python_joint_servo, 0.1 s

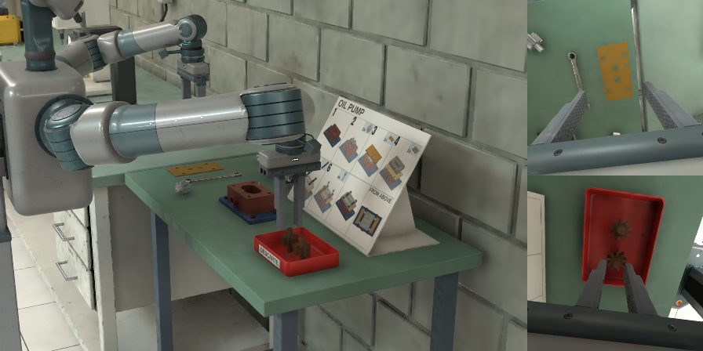R joints 111 52 -114 120 -82 77 -26, 518 -274 75, 0 1 -100, -100 -1 0, 30. L joints 91 63 -75 109 96 -105 -131, 539 390 157, 0 0 -100, -3 100 0, 96. Torso joints 647. Camera -258 -1834 756, 40 86 -31, 91 -42 0
right.servo_j([1.939, 0.906, -1.998, 2.091, -1.439, 1.340, -0.457])
right.gripper.move(0.030)
left.servo_j([1.595, 1.099, -1.316, 1.908, 1.674, -1.827, -2.289])
left.gripper.move(0.096)
torso.move(0.647)

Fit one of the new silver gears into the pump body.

right.servo_j([1.948, 0.834, -1.970, 2.056, -1.393, 1.296, -0.194])
left.servo_j([1.596, 1.098, -1.316, 1.906, 1.675, -1.828, -2.290])
